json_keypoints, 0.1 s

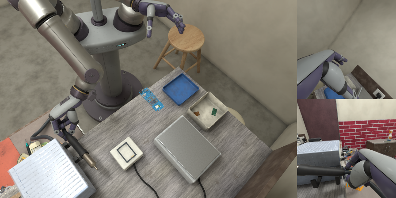R 616 -238 62, 64 -13 -76, -2 -99 16, 0, tips 13 45 133, 23 55 135, 5 33 79, -11 27 70. L 389 197 244, 97 -5 -23, -8 -99 -12, 106, tips 17 12 136, 28 -115 137, 6 -116 138, -18 -116 134. Camera 908 -75 781, -43 20 -88, 32 95 6
{"right": {"points": [538.6, -222.5, 152.8, 615.8, -228.5, 60.5, 615.4, -248.2, 63.6], "thumb": [12.6, 45.2, 133.4], "index": [22.8, 55.0, 134.5], "middle": [5.5, 32.7, 79.5], "ring": [-11.0, 27.3, 70.0]}, "left": {"points": [272.7, 203.1, 271.8, 384.4, 135.3, 236.3, 394.2, 259.5, 251.9], "thumb": [16.5, 12.1, 135.8], "index": [28.4, -114.9, 137.3], "middle": [5.5, -115.6, 137.8], "ring": [-17.6, -116.1, 133.8]}}

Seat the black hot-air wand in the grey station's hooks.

{"right": {"points": [542.3, -218.7, 155.2, 615.5, -227.0, 59.9, 615.0, -246.7, 63.3], "thumb": [19.6, 70.1, 122.4], "index": [20.8, 32.9, 122.3], "middle": [5.5, 32.2, 78.6], "ring": [-10.9, 27.3, 69.8]}, "left": {"points": [272.7, 203.1, 271.8, 384.4, 135.3, 236.2, 394.2, 259.5, 251.8]}}
